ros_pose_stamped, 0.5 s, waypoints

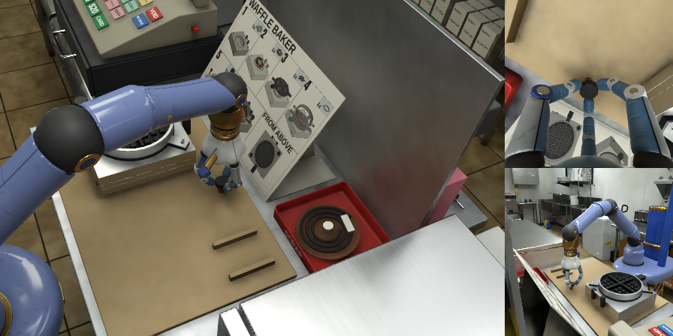R 613 85 50, 0 0 -100, -15 99 0, 28, tips 0 -22 147, 20 11 146, -19 11 146. Base. Camera 256 -578 938, 37 56 -74, 88 -46 8
pose: {position: {x: 0.6128, y: 0.0854, z: 0.0501}, orientation: {x: 0.076, y: -0.997, z: 0.002, w: 0.002}}
gripper: {position: 0.0282}
thumb: {thumb_x: 0.0000, thumb_y: -0.0217, thumb_z: 0.1466}
index: {index_x: 0.0195, index_y: 0.0110, index_z: 0.1461}
middle: {middle_x: -0.0193, middle_y: 0.0110, middle_z: 0.1462}
base: {forward: 0.0000, left: 0.0000, turn_left: 0.000}

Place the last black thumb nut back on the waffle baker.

pose: {position: {x: 0.6131, y: 0.0854, z: 0.0835}, orientation: {x: 0.076, y: -0.997, z: 0.002, w: 0.002}}
gripper: {position: 0.0085}
thumb: {thumb_x: 0.0000, thumb_y: -0.0039, thumb_z: 0.1377}
index: {index_x: -0.0035, index_y: -0.0019, index_z: 0.1333}
middle: {middle_x: 0.0038, middle_y: -0.0025, middle_z: 0.1319}
base: {forward: 0.0001, left: -0.0006, turn_left: 0.000}
